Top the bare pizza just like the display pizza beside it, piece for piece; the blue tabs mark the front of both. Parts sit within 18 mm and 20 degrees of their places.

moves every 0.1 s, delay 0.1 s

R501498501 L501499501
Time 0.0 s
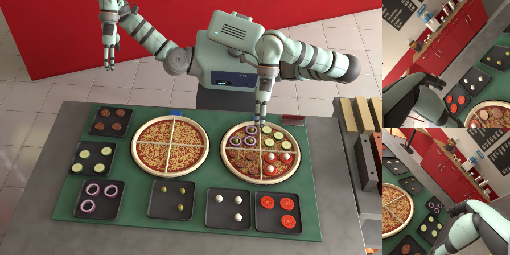C549 R433699502500600500489500401081t513490603i518589604m503590605e426702581 L548712453500600500511500599080t513510603i518411604m503410605e619697487

B500496499
B501487497
B502475494
B502463490
B502452487
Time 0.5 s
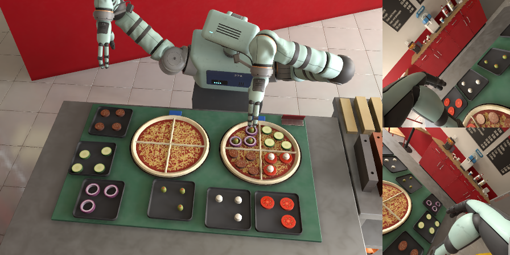C549 R426698504499600500487500401081t513490603i518589604m503590605e420702582 L541712453500600500513500599080t513510603i518411604m503410605e613697486

B503444486
B503439485
B503438484
B503438484
B503441484
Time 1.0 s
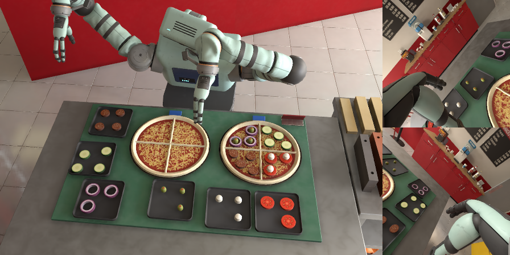C549 R388699513500600500482500402081t513490603i518589604m503590605e390702591 L500712456500600500518500598080t513510603i518411604m503410605e577697485

L502498501 B502448486
B502457489
R506497501 B502467491
B501479494
B500491498
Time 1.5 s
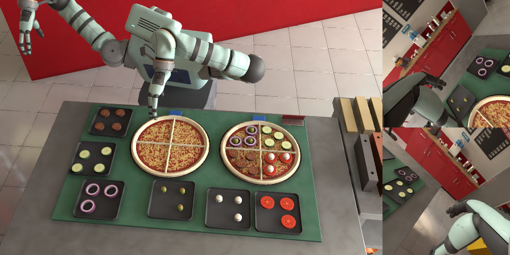C549 R360699522501600500477500403081t513490603i518589604m503590605e364702601 L469712460501600500523500597080t513510603i518411604m503410605e546697486

hold
hold
hold
hold
hold
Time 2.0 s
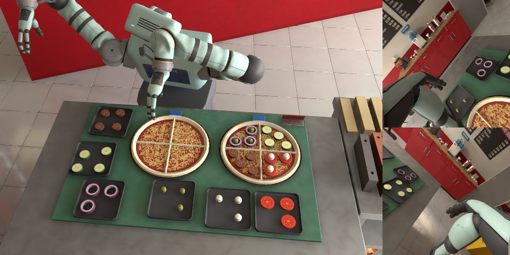C549 R360699522500600500477500403081t513490603i518589604m503590605e362702602 L469712460500600500523500597080t513510603i518411604m503410605e543697486

hold
hold
hold
hold
R501498502 L501497501
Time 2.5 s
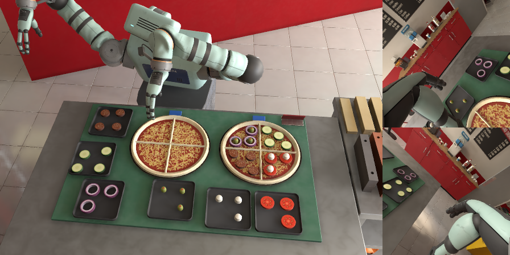C549 R360699522500600500477500403081t513490603i518589604m503590605e362702602 L469712460500600500523500597080t513510603i518411604m503410605e543697486

R501491504499500500500e502491502 L501490503e503486509
R502481505e508476509 L502481505499500500500e505470518
R503474506e511464512 L503473506e505464520
R503474504e509463509 L503474504e503467516
R501480499e505467505 L501480499e501473511
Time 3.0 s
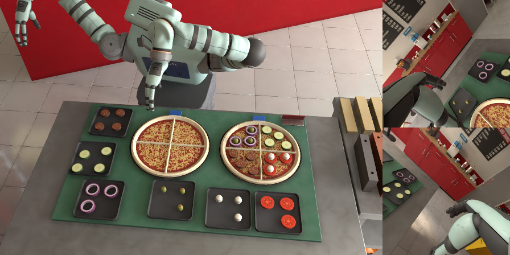C549 R360690524500600499477499403081t513490603i518589604m503590605e365693606 L469703462500600499523501597080t513510603i518411604m503410605e545685493

R499488494e501473503 L500489495e500479506
R499497494501500500500e499485500 L499499494501500500500e500490502
R500500497e499496498 L500502497
hold
hold
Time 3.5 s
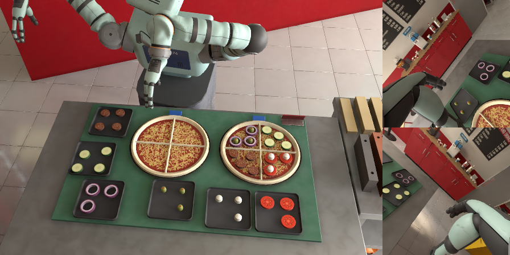C549 R360687522500600501477501403081t513490603i518589604m503590605e367681608 L468700460501600500523499597080t513510603i518411604m503410605e545676496

hold
hold
R499501501500501499500
R492510497500504496500e490507495
R483522492501508492500e480516491
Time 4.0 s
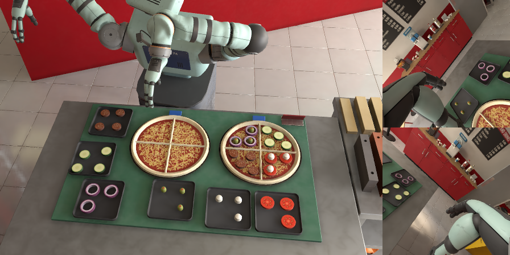C549 R359688522502600500476501403081t513490603i518589604m503590605e367682608 L469700460500600500523500597080t513510603i518411604m503410605e545676497

R477535486502511489500e472524484
R477549477504514488500e466532476
R485560465506515488500e464536464
R499567453508514489500e466538452
R517569444509512493500e472537439
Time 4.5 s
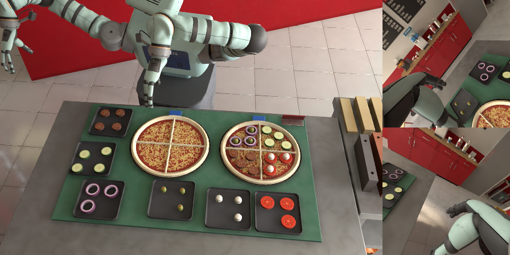C549 R349714509524597505455516412081t513490603i518589604m503590605e352696598 L468700460501600500523500597080t513510603i518411604m503410605e545676497

R536566438508510499500e481533431
R552558438506507504500e493525426
R563547442503504509500e506513423
R568535451498502513500e517505427
R567524461494500514500e522499436
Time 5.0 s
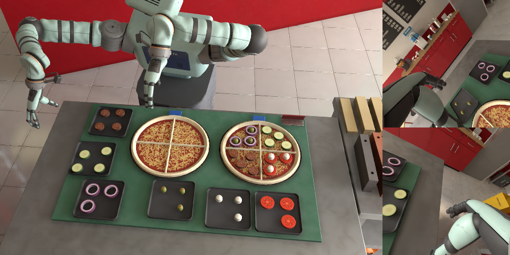C549 R373746476521597513443523421081t513490603i518589604m503590605e345710561 L469700460501600500523500597080t513510603i518411604m503410605e545676497

R560517470492498513500e526494446
R549510479492498511500e525493458
R536505487493498508500e520494471
R520502493495498505500e512496484
R508500498497499502500e504500494
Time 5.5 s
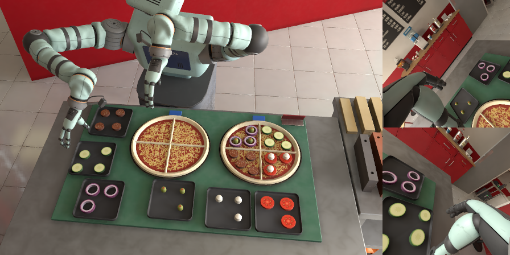C549 R399754463501600502442502418081t513490603i518589604m503590605e357707535 L469700460500600500523500597080t513510603i518411604m503410605e545676497

hold
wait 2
R501498501
hold
R501497501
R501496502
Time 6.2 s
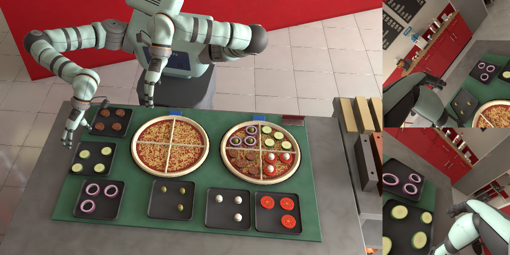C549 R399754462500600500443500418081t513490603i518589604m503590605e358707534 L469700460500600500523500597080t513510603i518411604m503410605e545676497

R501497502
hold
hold
R501505501t500504501i500496501m500496500
R501513501t500510501i500490501m500490500
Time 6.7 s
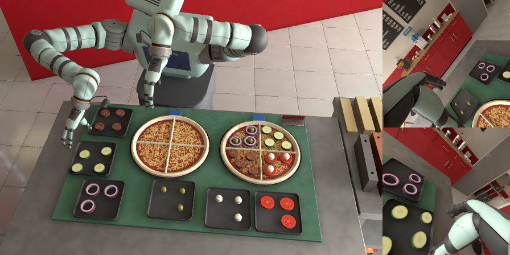C549 R400754463500600500443500418081t513490603i518589604m503589605e358706534 L469700460500600500523500597080t513510603i518411604m503410605e545676497

R500524500t500511501i500487501m500488500
R500530500t500512500i500488500m500488500
R500525501t500502500i500501500m500499500
R501516501t500504500i500499500m500499500
R501507501t500504500i500497500m500495500
